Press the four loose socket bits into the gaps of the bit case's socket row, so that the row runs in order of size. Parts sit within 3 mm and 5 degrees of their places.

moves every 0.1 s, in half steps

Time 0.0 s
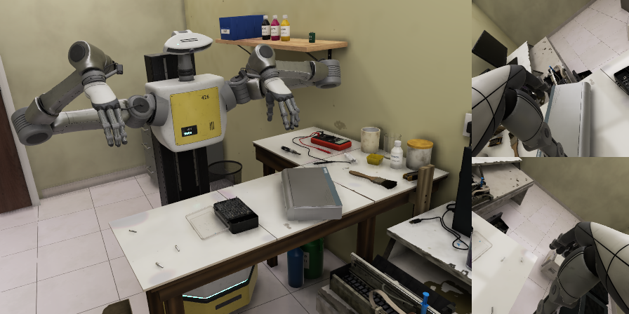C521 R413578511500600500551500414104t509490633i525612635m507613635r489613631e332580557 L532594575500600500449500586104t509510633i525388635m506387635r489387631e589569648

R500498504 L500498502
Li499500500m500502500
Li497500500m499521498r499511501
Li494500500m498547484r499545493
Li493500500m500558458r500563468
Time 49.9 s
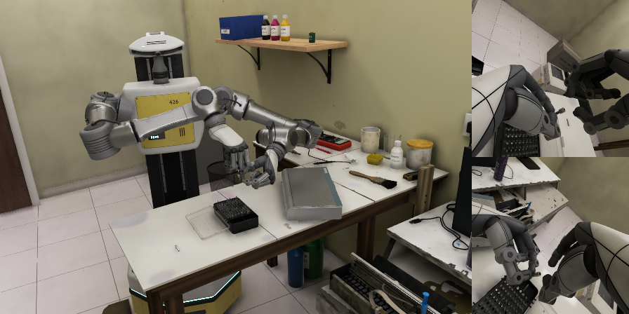C521 R495616522500600500567500425006t517535622i519568624m506547580r489543571e392589539 L498625526408527472465469588000t519456622i520442623m507452570r489455562e568629643

R498498500 Lt500495498
Lt499495498
Lt499495498
L496496502t499495498
R494498502 L494496500t499495498
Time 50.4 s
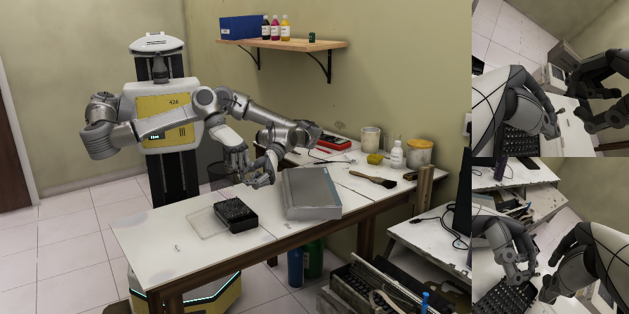C521 R495616522500600500567500425006t517535622i519568624m506547580r489543571e392589539 L498625526408526472464469588000t519456622i520442623m507452570r489455562e568629643

Lt499495498
Lt499495498
L496498502t499495498
Lt499495498
Lt499495498
R498504502e500498500 Lt499495498
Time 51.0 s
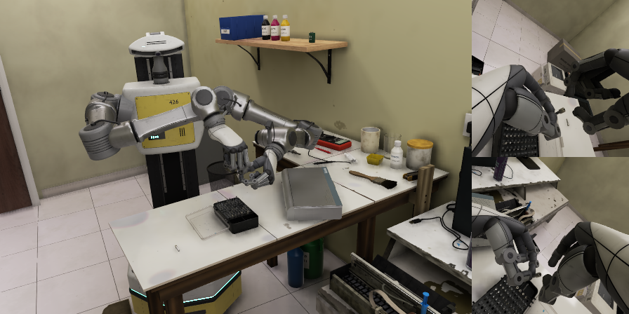C521 R495616522500600500567500425006t517535622i519568624m506547580r489543571e391589539 L497625526408526472464469588000t519456622i520442623m507452570r489455562e567629643

R500512506 Lt499495498
R500518508 Lt499495498
R502518508 Lt499495498
R500516508 Lt499495498
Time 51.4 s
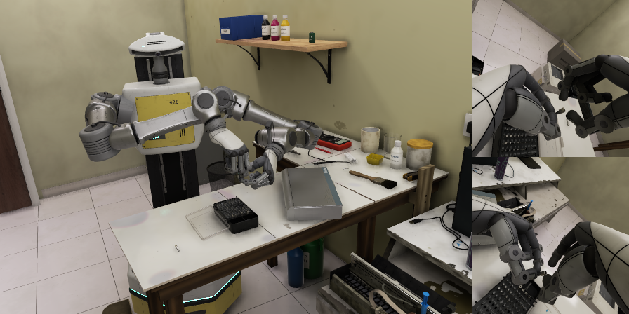C521 R496620523500600500567500425006t517535622i519568624m506547580r489543571e391591539 L497625526408526472464469588000t519456622i520442623m507452570r489455562e567630642

R500510506 Lt499495498
R498504504 Lt499495498
R498502502 Lt499495499
Lt499495499
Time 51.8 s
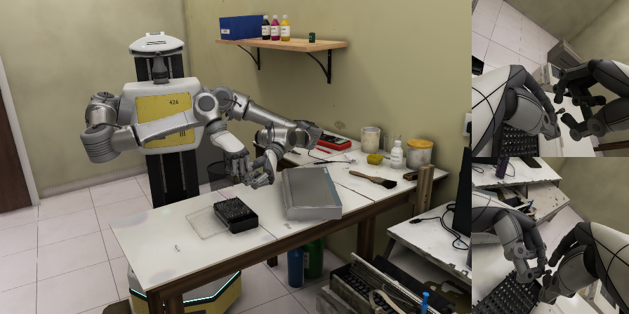C521 R496621524500600500567500425006t517535622i519568624m506547580r489543571e391592539 L497625526408526472464469588000t519456622i520442623m507452570r489455562e567630642

Lt499495498
Lt499495498i501506498
Lt499494498
Rt500501500 Lt499494498
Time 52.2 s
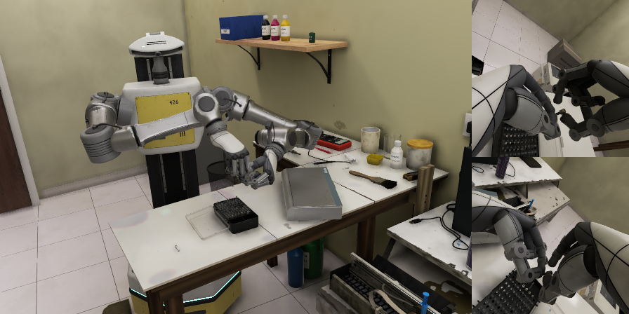C521 R496622524500600500567500425006t517535622i519568624m506547580r489543571e391592539 L497625526408526472464469588000t519456623i520443624m507452570r489455562e567630642

R498496502t501505500i500496500 Lt499494497i501506497
Lt499493497
Rt501505500i500496500 Lt499493497
Rt500499500i500496500 L498498502t499494498
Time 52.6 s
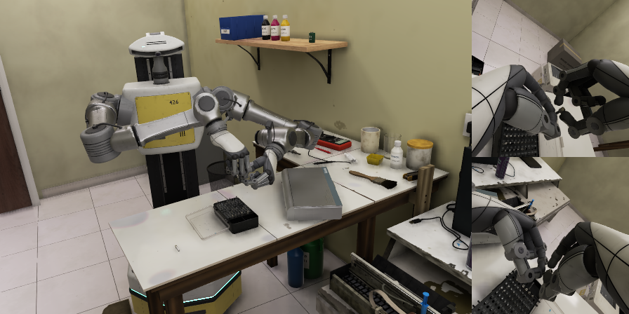C521 R496621524500600500567500425000t518539622i519565624m506547580r489543571e391592539 L497625526408526472464469588000t519456623i520442624m507452570r489455562e567630642

Ri500496500 Lt499494498
Ri501495500 Lt499494498
Rt500499500i501495500 Lt499494497
Ri501495499 Lt499494497
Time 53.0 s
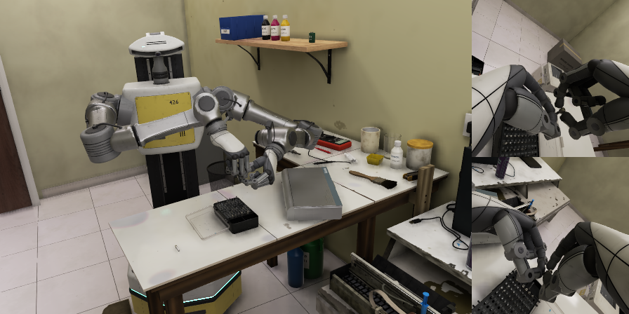C521 R496621524500600500567500425000t518538622i520560624m506547580r489543571e391592539 L497625526408526472464469588000t519456623i520442624m507452570r489455562e567629643

Rt501503500i500499499 Lt499494497
Rt501506498i500497497m500500498r500500498 Lt499494498
Rm501500496r500500497 Lt499494498
Ri500495498r500500497 Lt499494498
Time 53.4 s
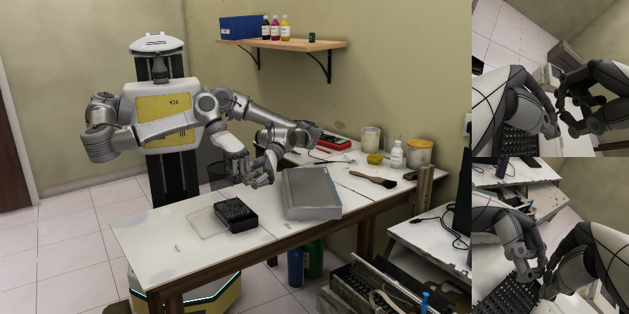C521 R496621524500600500567500425000t518539622i519559623m507547578r489543569e391592539 L497625526408526472464469588000t519456623i520443624m507452570r489455562e567629643

Rm500500497r500500497 Lt499494497
Rt500504499m500500497r500500497 Lt499494497
Ri501496498m500500497r500500497 Lt499494497
Rt500505499m500500497r500501497 Lt499494497
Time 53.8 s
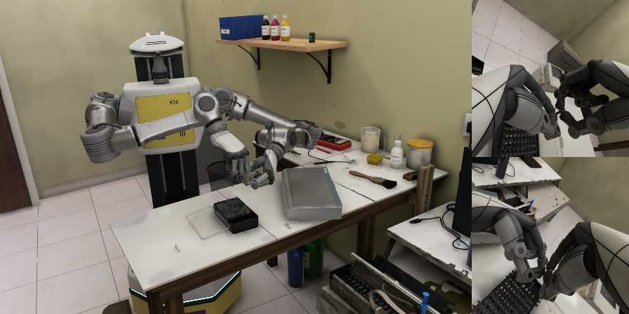C521 R496621524500600500567500425000t518539622i519558624m507547574r489544565e391592539 L497625526408526472464469588000t519456623i520443624m507452570r489455562e567629643

Rt500505499m500500497r500501497 Lt499494497
Lt499493497
Rt500505498m500501498r500501498 Lt499495498i500505498
Lt500498499i500502499
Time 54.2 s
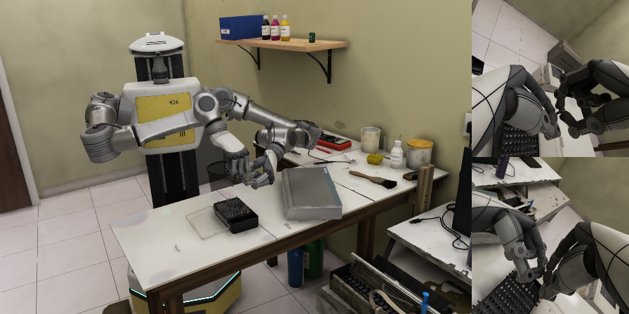C521 R496621524500600500567500425000t518539622i520558624m507547571r489545562e391592539 L497625526408526472464469588000t518456623i520443624m507452570r489455562e567629643

Lt500501500i500499500
hold
Lt500503500i500497500m500501503r500501503
Lt499506500i499494500m500502504r500501506
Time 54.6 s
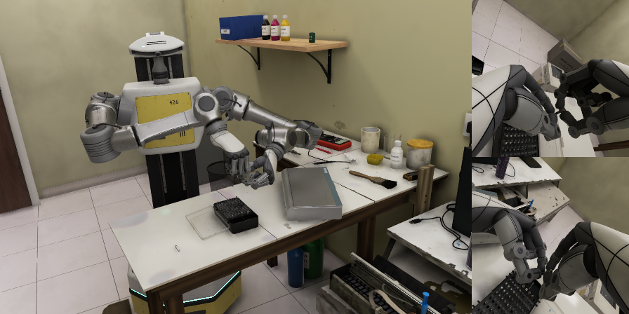C521 R496621524500600500567500425000t518539622i520558624m507548570r489545562e391592539 L497625526408526472464469588000t518457623i520441624m507452570r489455562e567629643

Lt499507499i499493500m500502505r500502507
Lm500502504r500501506
Lm500500502
Lm500500502r500500502
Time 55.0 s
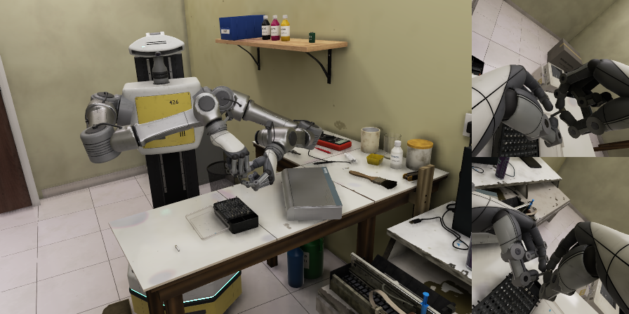C521 R496621524500600500567500425000t518539622i520558624m507548570r489545562e391592539 L497625526408526472464469588004t517464622i519434624m507454576r489457571e567629643

Lm500500502
L502496502m500500503
L506496504
Rt500504498r500501500 L516492507m500499502
Rt500504498 L529488512
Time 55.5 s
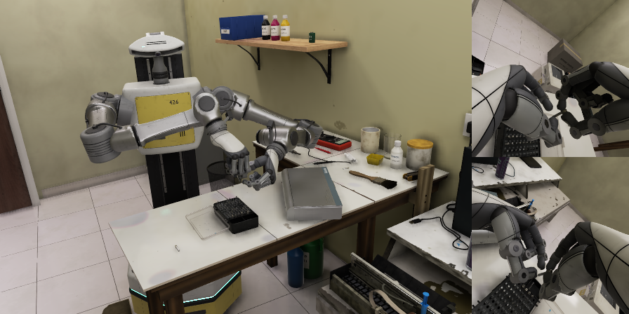C521 R496621524500600500567500425000t518539622i520558624m507548570r489546562e391592539 L499624527408526472464469588004t517464622i519434624m507454579r489457571e568628644

Rt499504498 L541484516m500499501e522456529
Rt499505499 L545484515
Rt499505499 L531488510
Rt499505499
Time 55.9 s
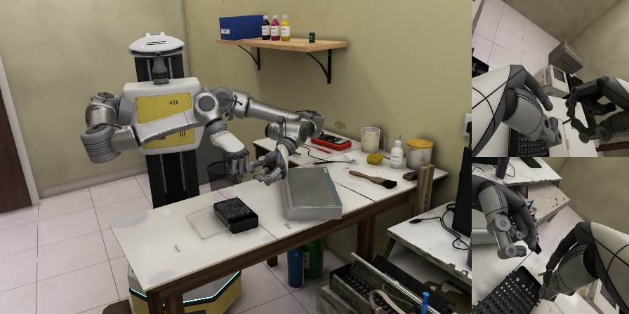C521 R496621524500600500567500425000t518539622i520558623m507548570r489546562e391592539 L508622529408526472464469588004t517464622i519434624m507454580r489457571e572620650

Rt499505498
Rt499505498
R498496502t499505498 L498498500500502498500
R498488502t499505499 L502492492502510492500
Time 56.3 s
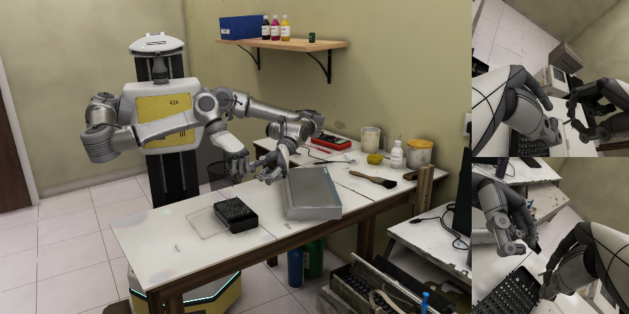C521 R496621524500600500567500425000t518539622i520558623m507548570r489546562e391592539 L508622529408527472465469588004t517464622i519434624m507454580r489457571e572619649

R498476502t499505499 L505484480503520484500
R500462502t499505499 L510476465505530476500
R502454502t499505498 L511472455504538470500
R504450502t499505498 L513468451502544468500
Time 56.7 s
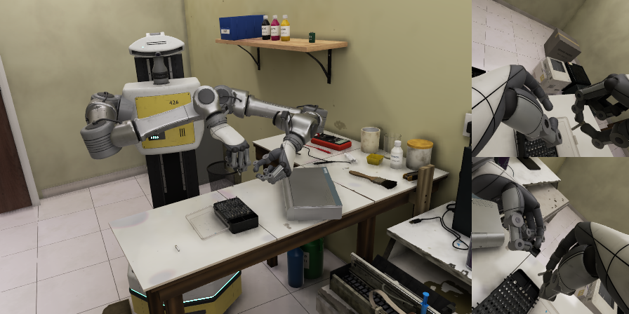C521 R496615524500600500566500425000t518539622i520558623m507548570r489546562e393588539 L510619523409541491478471593004t517464622i519434624m507454580r489457571e572611636

R504452502500500502500t499505498 L513468453500544466500
R512464501500502506500t499505498 L513470455496544466500
R518482503499504510500t499505498 L513470455494544464500
R518510503499506512500t499505498 L513474455490544467500
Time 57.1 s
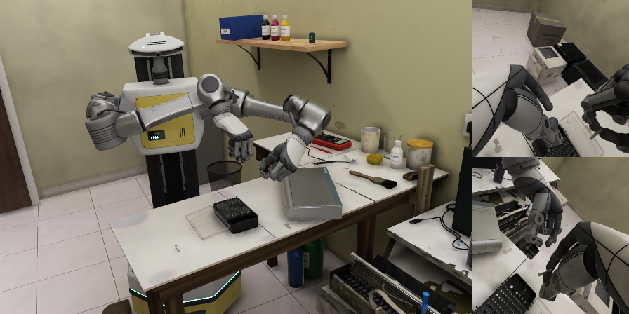C521 R499608524496600500565503424000t518540622i520558623m507548570r489546562e398582541 L514614514423561518503475597004t517464622i519434624m507454580r489457571e566605614

R514532501501508514500t499504499 L515474455488544467500
R510544501501508514500t499504499 L516476457486544467500
R508546502501508514500t499504499e533508514 L518476459484542469500
R506548504501506514500t499505498e531506514 L518480461482542471500
